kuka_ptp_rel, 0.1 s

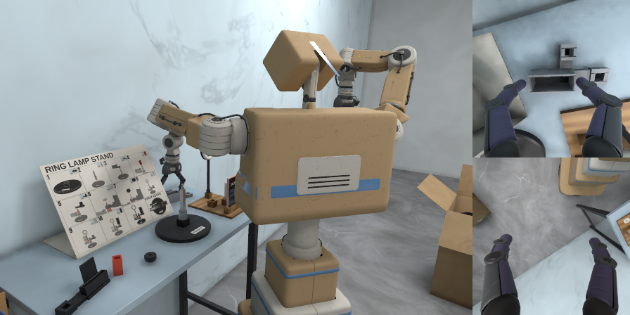R joints -21 146 45 101 -84 50 48, 353 -337 328, 0 0 -100, 0 100 0, 126, tips 0 -74 146, 0 74 147. L joints 103 30 -125 65 -64 15 -111, 511 369 40, 9 5 -100, 52 -86 0, 85, tips 0 50 146, 0 -51 147. Torso joints 425. Base. Camera -863 482 555, 93 -27 -25, -27 -96 3

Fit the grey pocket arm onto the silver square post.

L: PTP_REL {A1 -0.16, A2 -0.25, A3 -0.07, A4 -0.48, A5 0.09, A6 0.17, A7 -0.14}
L: GRIP(81.6)
L: SET_index({index_x 0.0, index_y 2.4, index_z 0.0})
